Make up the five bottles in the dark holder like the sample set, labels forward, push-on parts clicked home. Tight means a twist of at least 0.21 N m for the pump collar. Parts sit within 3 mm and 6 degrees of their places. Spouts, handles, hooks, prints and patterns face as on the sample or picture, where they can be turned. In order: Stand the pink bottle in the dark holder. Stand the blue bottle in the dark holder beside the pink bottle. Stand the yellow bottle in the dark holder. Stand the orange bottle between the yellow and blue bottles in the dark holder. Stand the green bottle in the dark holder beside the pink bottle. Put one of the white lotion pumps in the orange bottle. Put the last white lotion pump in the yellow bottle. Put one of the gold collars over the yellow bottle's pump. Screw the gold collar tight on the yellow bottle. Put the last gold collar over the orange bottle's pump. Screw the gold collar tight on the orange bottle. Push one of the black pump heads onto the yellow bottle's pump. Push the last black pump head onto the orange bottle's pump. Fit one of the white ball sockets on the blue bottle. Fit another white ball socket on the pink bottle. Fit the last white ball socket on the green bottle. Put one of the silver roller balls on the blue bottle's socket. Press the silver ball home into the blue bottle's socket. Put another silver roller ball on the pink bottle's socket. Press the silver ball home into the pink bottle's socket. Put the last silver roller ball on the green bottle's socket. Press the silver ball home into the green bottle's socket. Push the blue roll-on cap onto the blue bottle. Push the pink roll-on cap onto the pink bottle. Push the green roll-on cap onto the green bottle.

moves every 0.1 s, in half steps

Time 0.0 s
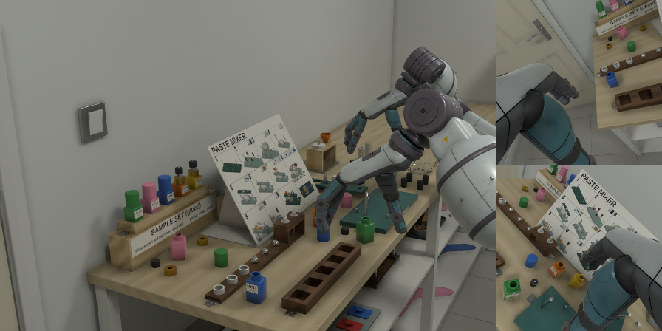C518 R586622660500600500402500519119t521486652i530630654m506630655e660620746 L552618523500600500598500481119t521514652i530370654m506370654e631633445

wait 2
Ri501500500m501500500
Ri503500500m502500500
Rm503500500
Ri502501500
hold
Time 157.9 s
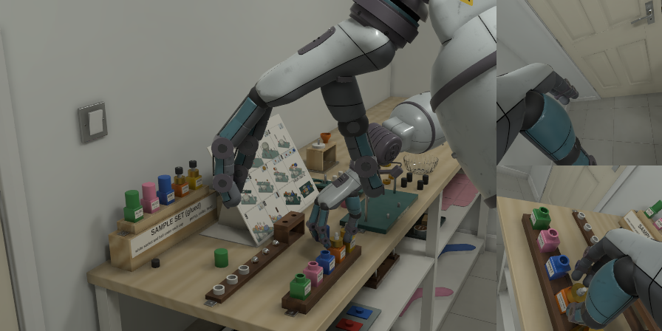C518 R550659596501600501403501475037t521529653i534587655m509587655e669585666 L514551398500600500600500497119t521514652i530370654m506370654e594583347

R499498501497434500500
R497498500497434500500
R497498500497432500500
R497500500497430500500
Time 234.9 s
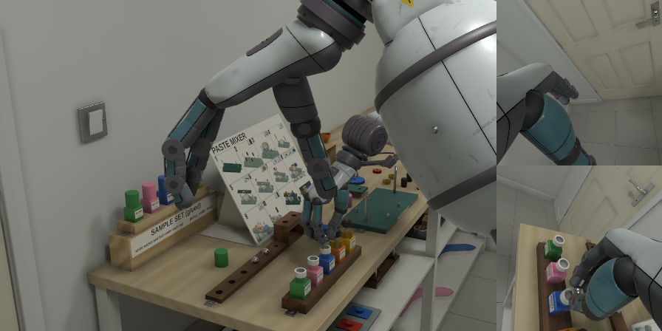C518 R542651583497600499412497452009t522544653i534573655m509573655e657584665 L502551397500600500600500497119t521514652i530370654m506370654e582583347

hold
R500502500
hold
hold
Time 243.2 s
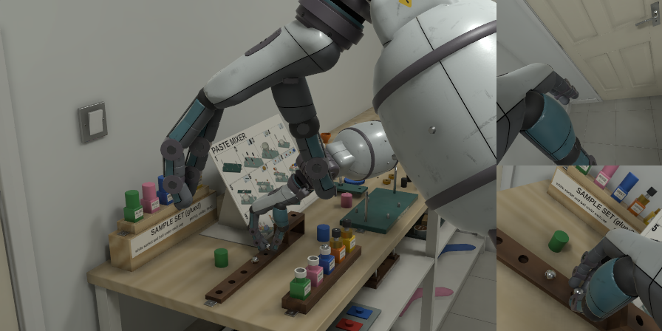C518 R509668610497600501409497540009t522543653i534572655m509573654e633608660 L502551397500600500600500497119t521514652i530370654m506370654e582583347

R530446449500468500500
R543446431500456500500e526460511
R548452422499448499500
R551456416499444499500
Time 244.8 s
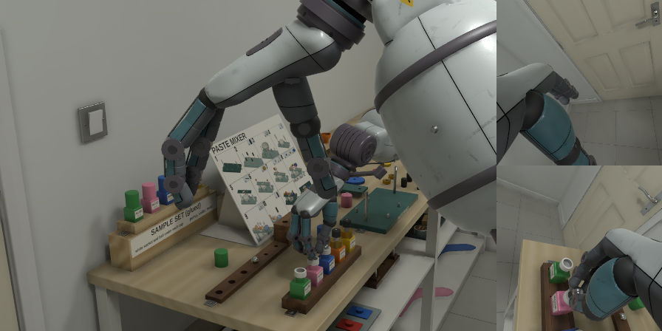C518 R534652568498600498413497450009t522543653i534572655m509573654e640599663 L502551397500600500600500497119t521514652i530370654m506370654e582582347

hold
R501500499
R503502500
R503510500
R501516499t501507498i499496498
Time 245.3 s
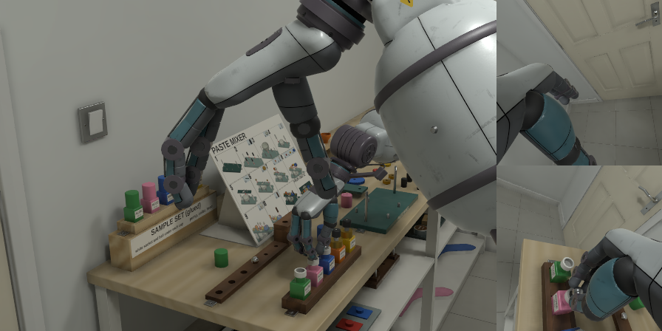C518 R534654568498600498413497451009t522543653i534572655m509573654e640599663 L502551397500600500600500497119t521514652i530370654m506370654e582582347

Rt500502500i500499500m500499500
R500504500t500499500i500501500m500501500
hold
Ri500501500m500502500
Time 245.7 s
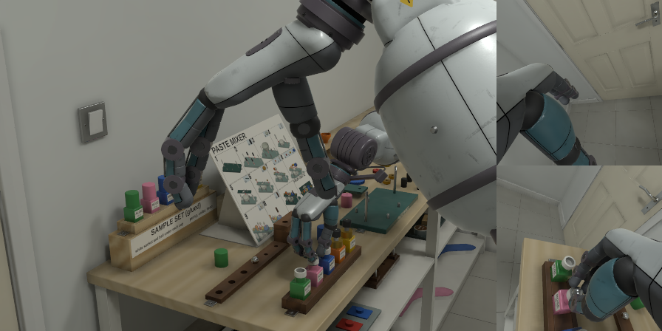C518 R534654568497600498413497451012t521541653i534573655m509573654e640599663 L502551397500600500600500497119t521514652i530370654m506370654e582582347

Rt500499500i500501500
Rt500498500i500503500m500503500
Rm500503501
Rt500499500m500503501
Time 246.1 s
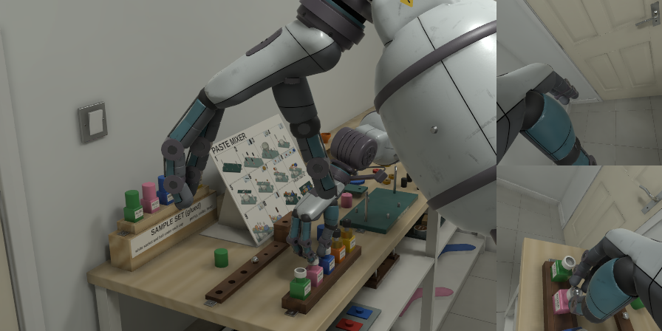C518 R534655568498600498413497451016t521539653i534576655m509575654e640599663 L502551397500600500600500497119t521514652i530370654m506370654e582582347

Rt500501500m500503501
R497496500501500499500
R494488497502500496500i500499500
R494482497503500494500t500502500i499496500m500497500
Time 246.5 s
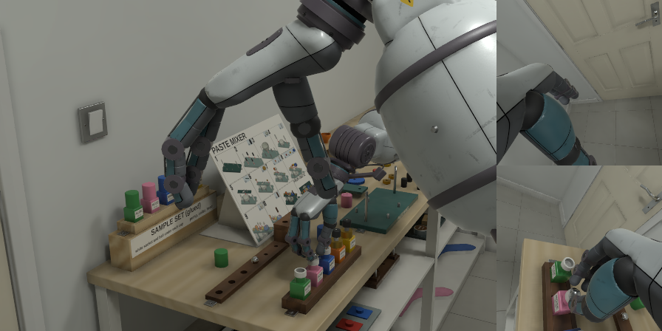C518 R534653568499600499413499450016t521540653i534576655m509578655e639600662 L502551397500600500600500497119t521514652i530370654m506370654e582582347

R496488498t500504500i499494500m500494500
Rt500504500i500493499
Rt500504500i500493499m500494499
Rt500504500i500494500m500494500
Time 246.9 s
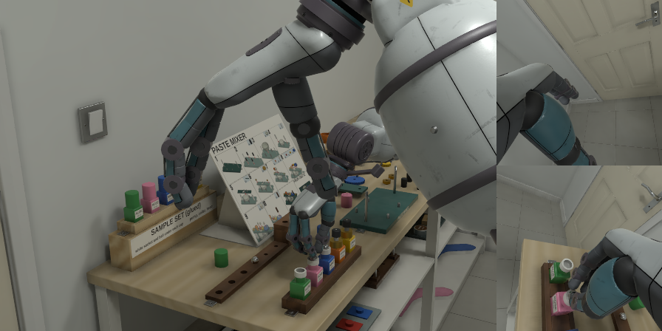C518 R533652568500600500413500450003t522545653i534567654m509570654e637601662 L502551397500600500600500497119t521514652i530370654m506370654e582582347

Rt500504500m500495500
Rt500504500m500495500
Rt500504500
R500504500t500503499i499497499m500498499
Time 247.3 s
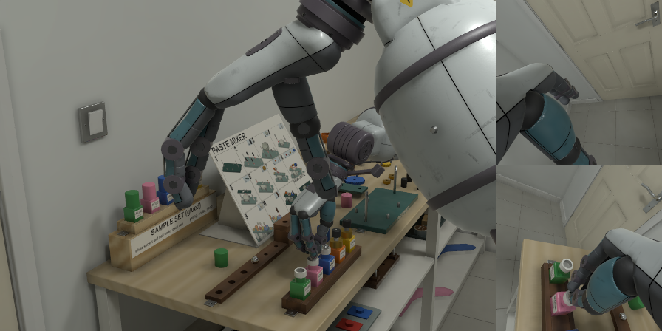C518 R533652568500600500413500450000t522549653i534565655m509565655e637601662 L502551397500600500600500497119t521514652i530370654m506370654e582582347

R500512500t500507497i499496498m499497498
R500520500t500507497m499496498
R500526500t500508498i499497499
R500534500t501508498i499494499m500497499
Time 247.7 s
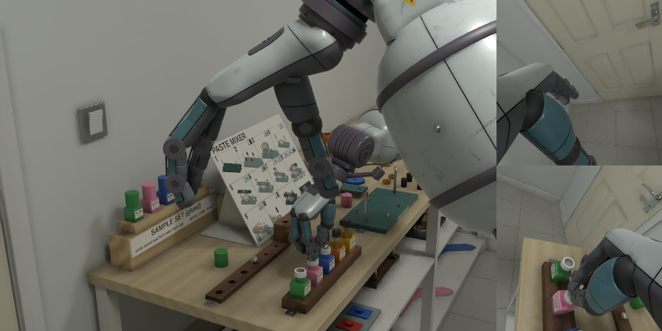C518 R534654568500600500413500451000t521550652i533564654m508562653e637601662 L502551397500600500600500497119t521514652i530370654m506370654e582582347

R499536499t501507498i499494499e501502501
R500540500t501504499i500496499m500499500
hold
Ri499498499
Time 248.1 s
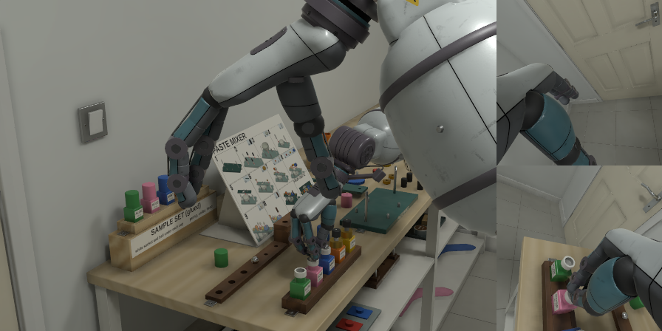C518 R534654568499600500413499451000t521550652i534562655m508562653e638600662 L503551397500600500600500497119t521514652i530370654m506370654e582583347

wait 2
R499528499
R499518499
R499510499
R499500499
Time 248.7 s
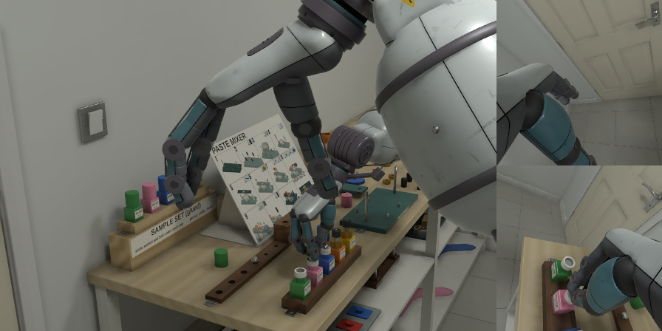C518 R534654568500600500413500450000t521550652i534563655m508562653e637601662 L502551397500600500600500497119t521514652i530370654m506370654e582583347

R497486500499502499500
R493470504500506500500
R478460520500518500500i499499499
R461464538500532500500t501505499
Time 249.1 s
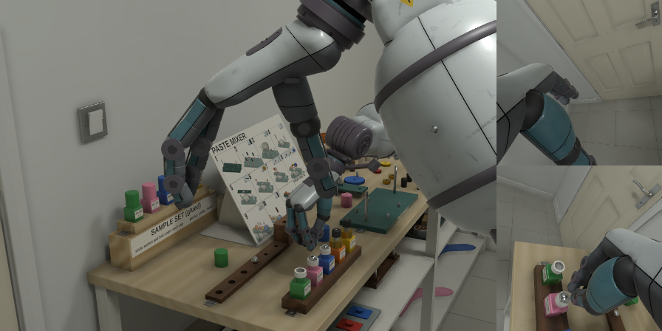C518 R531648571500600500409500458000t521551652i533563654m508563654e637600662 L502551397500600500600500497119t521514652i530370654m506370654e582583347

R445488555499546501500t501499500i500504500m501504500
R433510563500556503500t500489501i502515502m501514501
R431530567500560503500t500482501i501516501m500517501
R430538566503560503500t500484501i500515500m500516501e469528490
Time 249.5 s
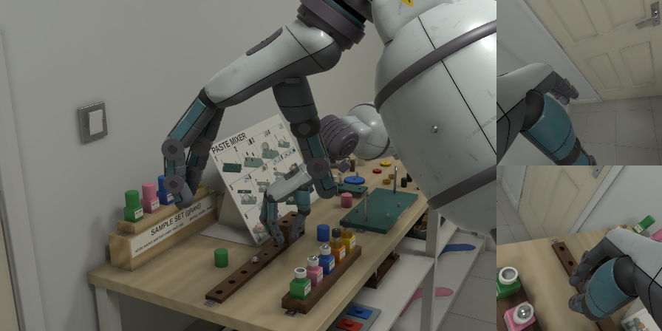C518 R519649581500600499400500490013t521542653i534575656m509575654e633603661 L502551397500600500600500497119t521514652i530370654m506370654e582583347

R433546566503558503500e463530485
R434546562503556503500
R442548555503550503500
R449544546503542503500
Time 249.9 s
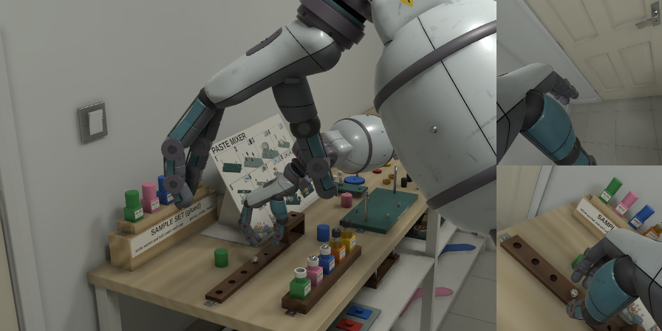C518 R505659595498600500405499532031t522533654i534583655m509584655e625610658 L502551397500600500600500497119t521514652i530370654m506370654e582583347

R467540532503530503500
R481532520504518502500
R492520510504508502500
hold
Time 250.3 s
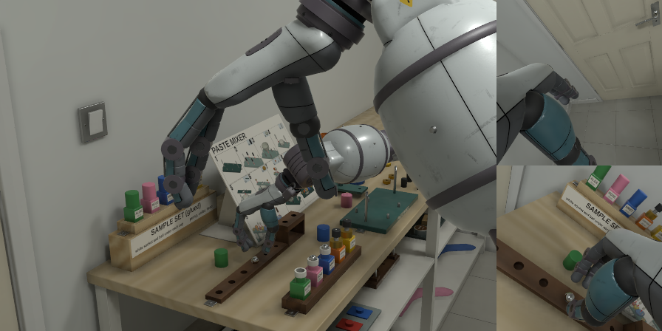C518 R501664599498600501410497543031t522533654i534583655m509584655e621614655 L502551397500600500600500497119t521514652i530370654m506370654e582583347

hold
R500500500500500500500
R500500500
R500502500
R501514499
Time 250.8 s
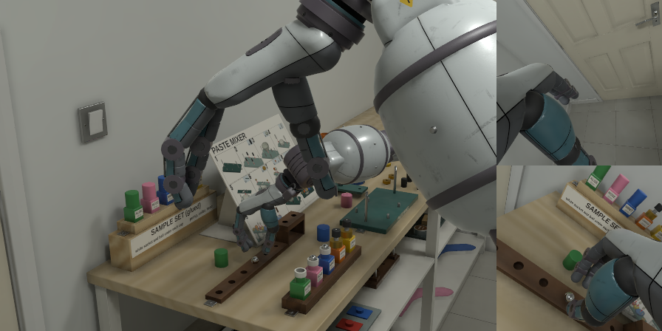C518 R501665599497600501410497543031t522533654i534583655m509584655e621614655 L502551397500600500600500497119t521514652i530370654m506370654e582583347

R501530499
R500536500
R500534500t500504500i500497500m500498500
R500524500t500507500i500494500m500494500
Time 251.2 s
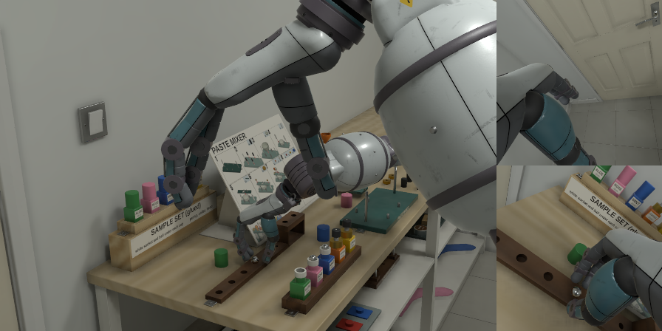C518 R501672599498600501410497543027t522534654i534582655m509583655e622616655 L502551397500600500600500497119t521514652i530370654m506370654e582583347

R500516500t500507500i500494500
Rt500506500i500494500m500494500
Rt500506500i500494500m500494500
Rt500506500i500493500m500494500
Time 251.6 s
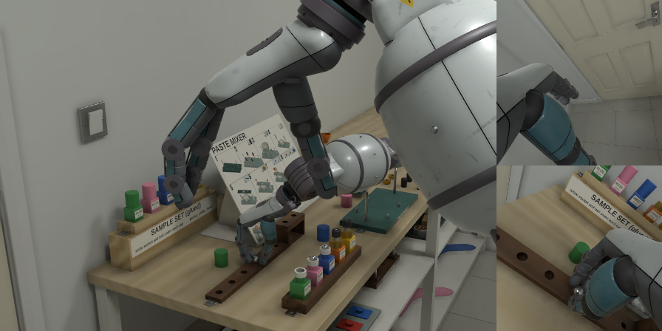C518 R501672599497600502410497543013t522542654i534575655m509575655e622617655 L502551397500600500600500497119t521514652i530370654m506370654e582583347

Rt500506499i500498499m500499499
R501504499t500504498i499497499m500499499
Rt500508497i499496498m500497498
Rt501511496i499493498m500494498
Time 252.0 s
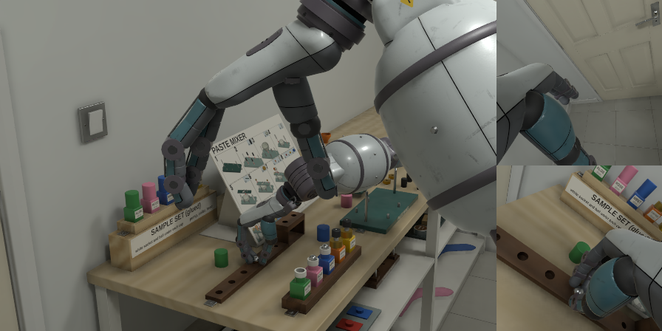C518 R501673599497600502410497543010t522543653i534573655m509574654e622617655 L502551397500600500600500497119t521514652i530370654m506370654e582583347

Ri499494498
Rt501511497
hold
hold
R500500500
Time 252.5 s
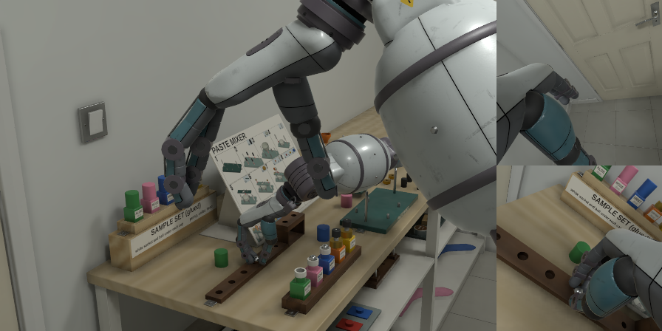C518 R501673599497600502410497543009t522544653i534573655m509573654e622617655 L502551397500600500600500497119t521514652i530370654m506370654e582583347

R500496500
R500480497
R505462490500494500500e500478506
R516450470500482500500
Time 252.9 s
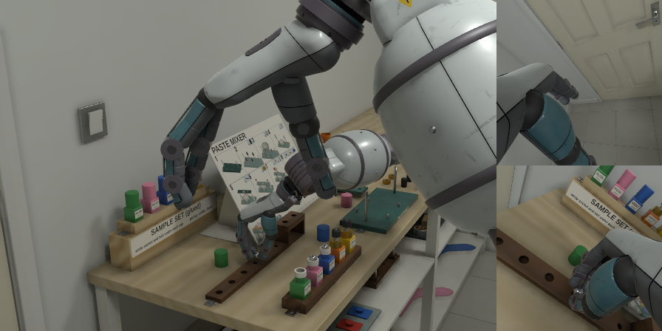C518 R502668598497600502409497540009t522544653i534573655m509573654e622615655 L502551397500600500600500497119t521514652i530370654m506370654e582583347

R530446446500468500500
R542448427500454500500
R547450417500448500500
R549456410499444499500
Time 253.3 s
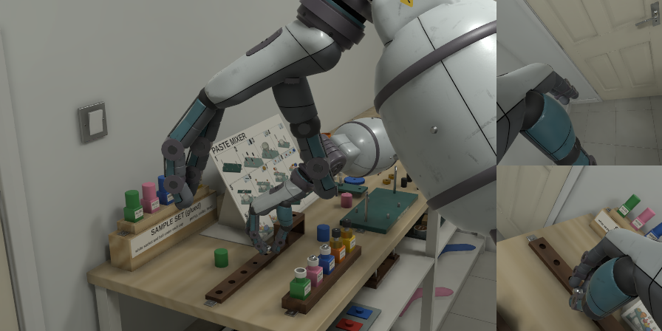C518 R510657582497600501401496510009t522544653i534573655m509573654e624610657 L502551397500600500600500497119t521514652i530370654m506370654e582583347

R550462409499444499500
R552466408499442499500
R552470408497442500500
R547480415497446500500e492496497
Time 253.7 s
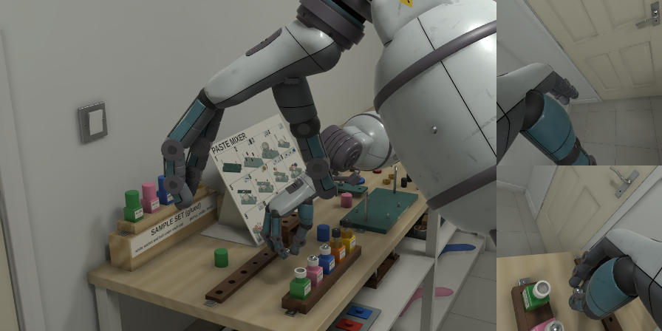C518 R519651566497600500403497475009t522544653i534573655m509573654e625609658 L502551397500600500600500497119t521514652i530370654m506370654e582583347

R539490427499454499500e486498496
R528506448499468499500
R517518468497480497500
R506516486
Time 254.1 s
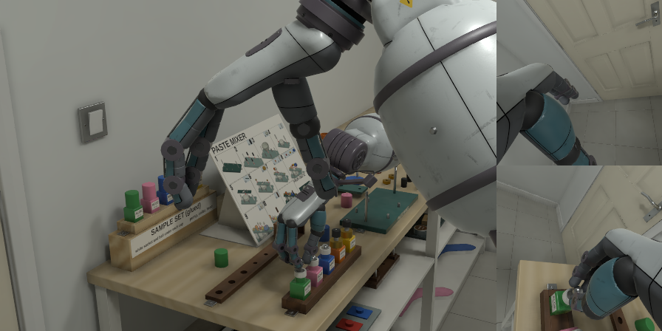C518 R526652554498600499413497451009t522544653i534573655m509573654e623609657 L502551397500600500600500497119t521514652i530370654m506370654e582583347

R502506496
hold
hold
R500500500
R500504500
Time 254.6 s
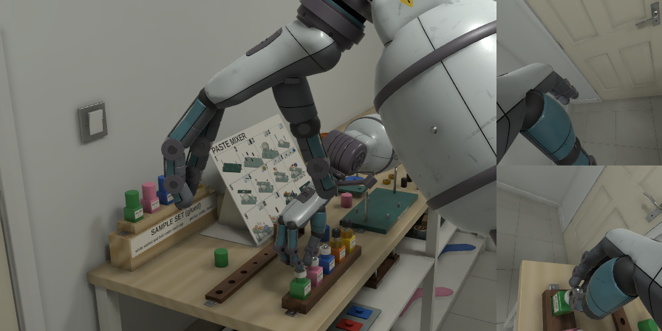C518 R526652554498600498413497451009t522544653i534573655m509573654e622609657 L502551397500600500600500497119t521514652i530370654m506370654e582583347

R500510500
R500516500t501508498i499496499m499497499
R500512500t500503500i500499500m500499500
Rt500499500i500501500m500501500
